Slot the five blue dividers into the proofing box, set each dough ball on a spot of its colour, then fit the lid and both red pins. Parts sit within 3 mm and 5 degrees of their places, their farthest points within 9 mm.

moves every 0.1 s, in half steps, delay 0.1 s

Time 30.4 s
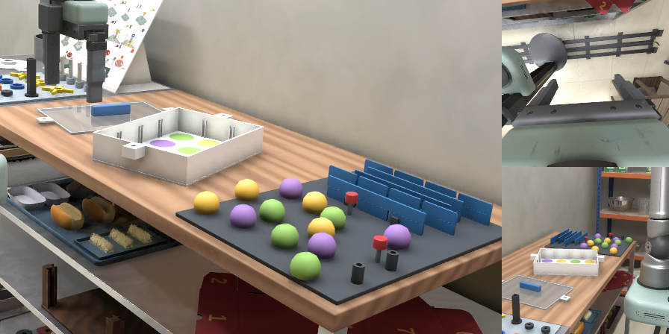C518 R441563515500600500567500425110e382480580

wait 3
B500498500
B500493500
B500484500
B500475500
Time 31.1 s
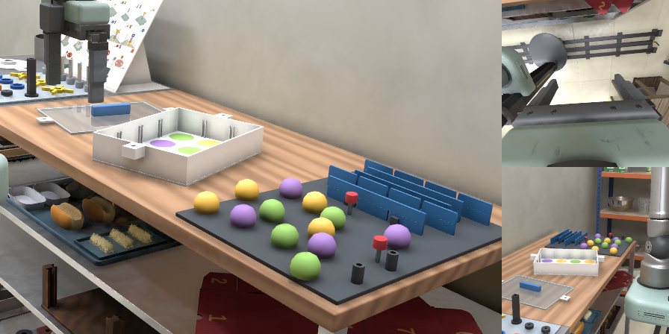C518 R442563513500600500567500425110e383480579

B500467500
B500459500
B500452500
B500446500
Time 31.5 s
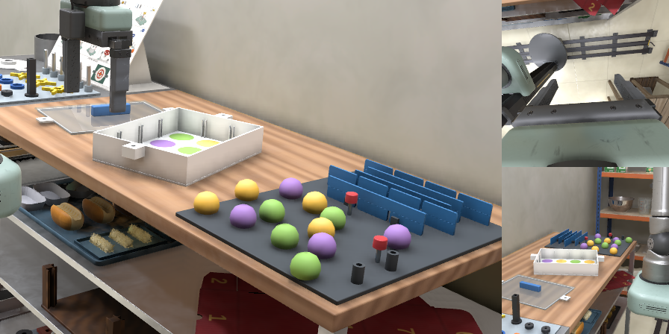C518 R452563502500600500567500425110e392480569

B500441500
B500437500
B500433501
B500431501
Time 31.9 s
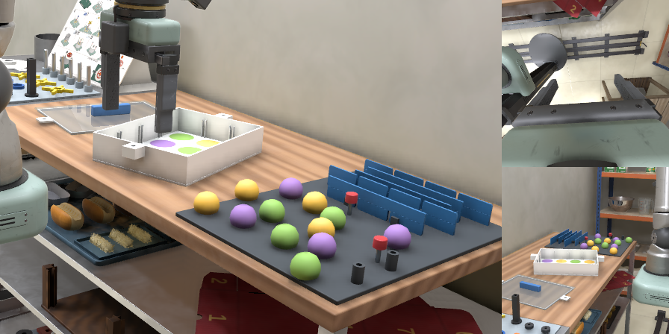C518 R470563482500600500567500425110e409480550

B500431500
B500431500
B500433500
B500435500
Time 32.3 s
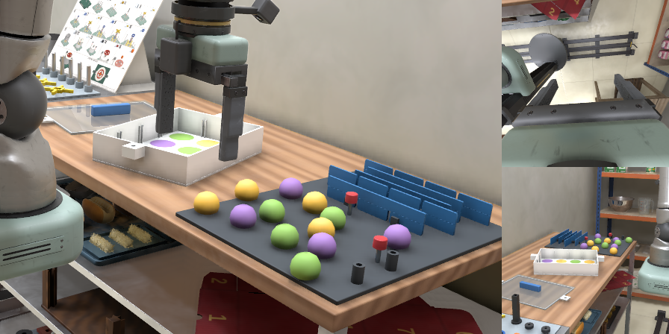C518 R491563459500600500567500426110e430480527

B500439500
B500444500
B500449500
B500455500
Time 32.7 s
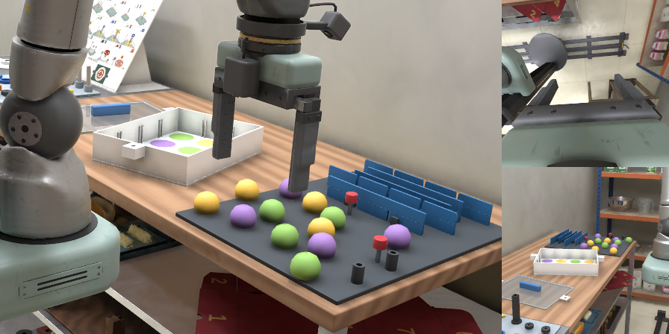C518 R508563440500600500567500426110e448480507

B500463500
B500471500
B500479500
B500488500
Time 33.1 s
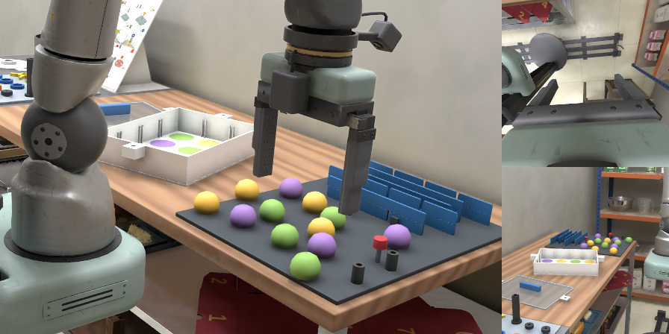C518 R519563428500600500567500426110e459480494

hold
hold
hold
hold
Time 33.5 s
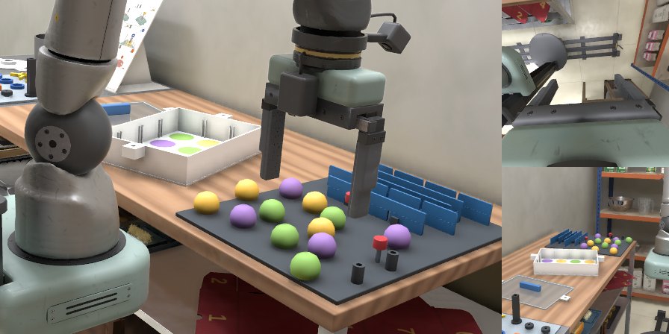C518 R520563427500600500567500426110e461480492

hold
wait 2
R500502500e504490500
Re506482499
Re508478498
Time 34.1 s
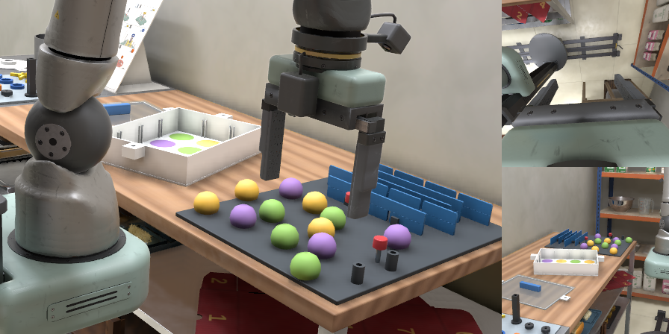C518 R520563427500600500567500426110e461480492

Re511474498
Re512470497
Re514466496
Re516466495
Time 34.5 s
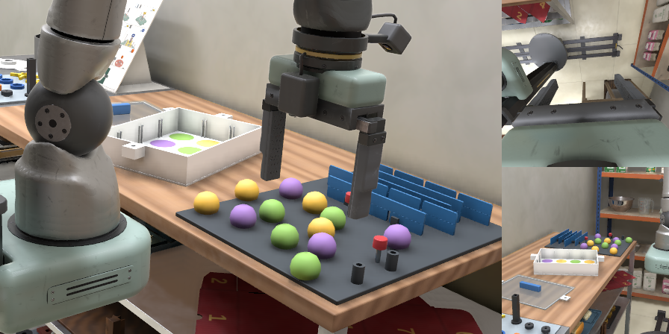C518 R520563427500600500567500426110e464474491

Re519466496
Re519466496
Re518466494
Re518466494
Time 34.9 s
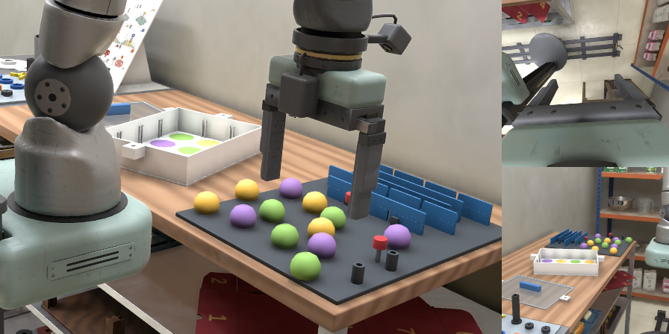C518 R520563427500600500567500425110e467466490

Re519466493
Re519468493
Re518472494
R500498500e514478496
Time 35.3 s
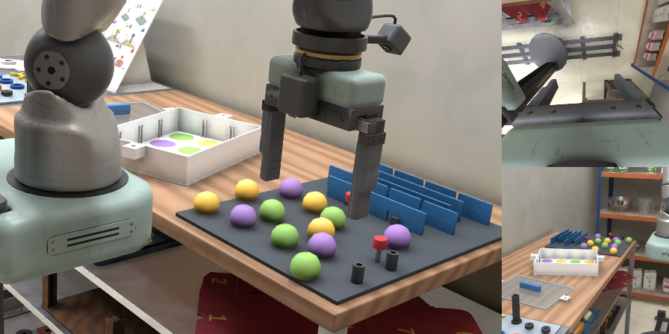C518 R520563427500600500567500426110e472459489

Re510484497
hold
Re504494500
hold
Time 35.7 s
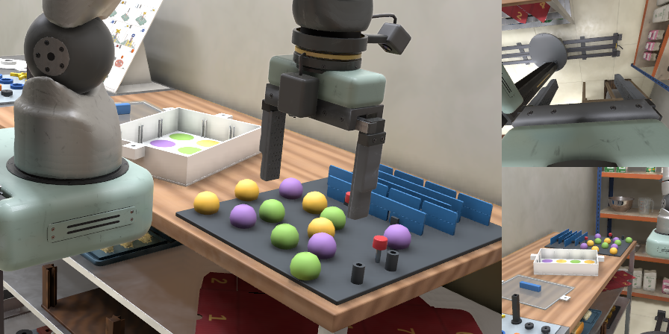C518 R520563427500600500567500425110e474456488

hold
hold
hold
R503500510500496500460
R509504523500492500460
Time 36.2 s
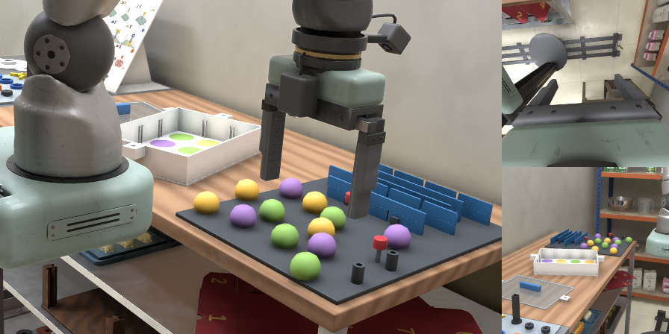C518 R520563427500600500567500426110e474455488

R516508546500488500460
R524512567500482500500
R531514586500474500500
R535518598500472500500
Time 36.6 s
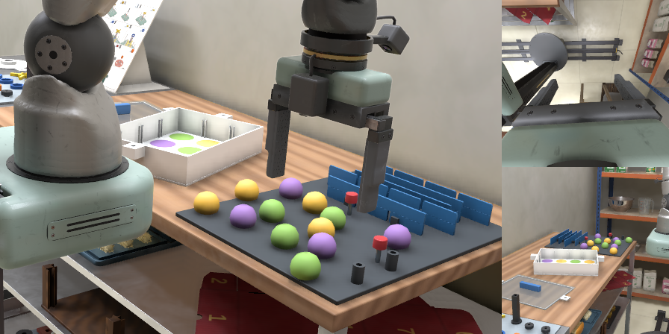C518 R523565436500600500574500432110e473454491

R535518602500470500460
R535518602500470500460
R534518601502470499460
R535518602502470499476
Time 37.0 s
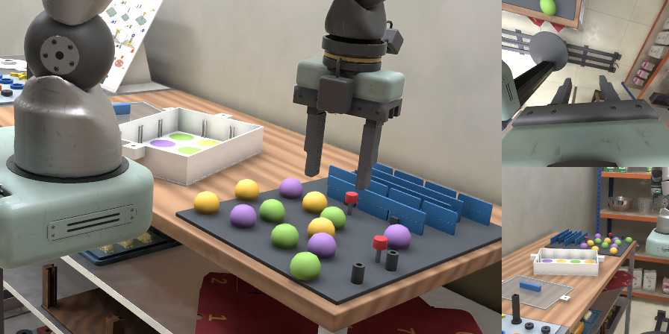C518 R531568458500600499587500450038e471453496

R535518602500470500500
R537518601500470500500
R537518601500472500500
R535518602502472499500
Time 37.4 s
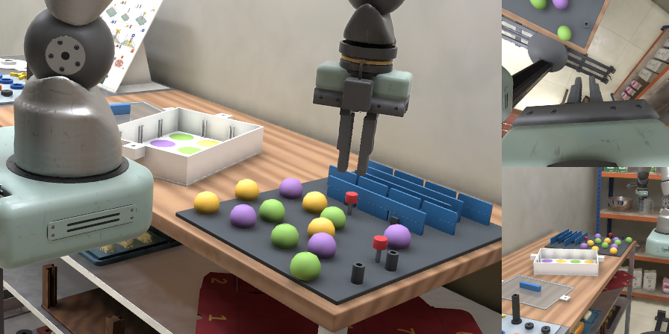C518 R539573481500600499596500472014e474454501

R535518602502470499500
R536518600500470500500
R537518601500470500500
R535520602501470502500
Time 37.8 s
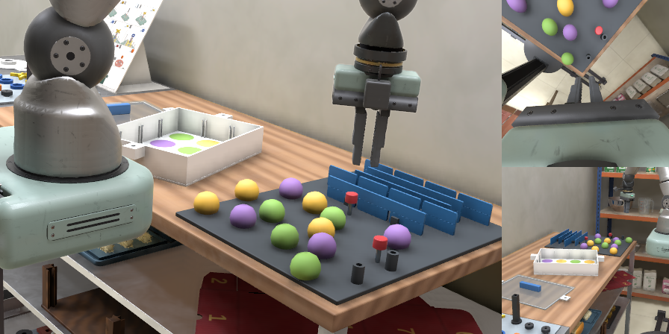C518 R547577503500600499600500494014e480457508

R534520601502470499500
R535518602502470499500
R535516602500470500500
R537518601500470500500
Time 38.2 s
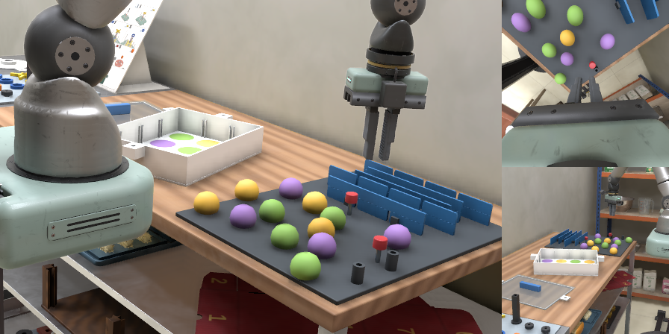C518 R554581526500600500599500517014e488461516

R536520600502470499500
R534518601502472499500
R535518602500472500500e534540549
R535520602500470500500e534544552
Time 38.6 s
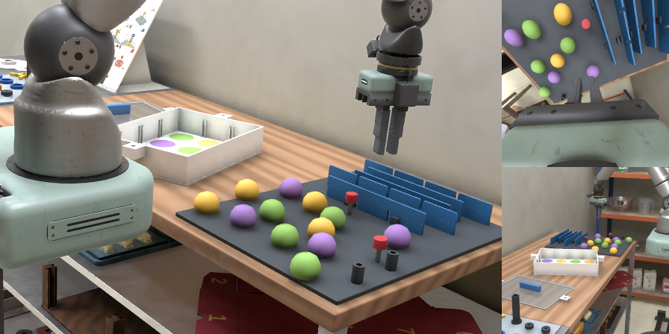C518 R562585548500600500592500538014e496469525

R536524600502470499500
R535526598502472499500
R531528586500474500500
R525528573502478499500
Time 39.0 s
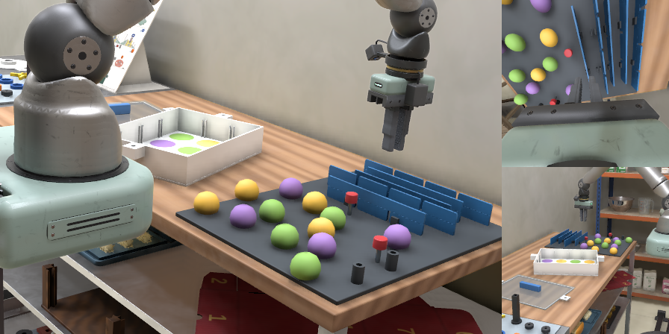C518 R570590570499600500581501558014e504480536

R516528546502486499500
R508526521
R504522507
R501516502
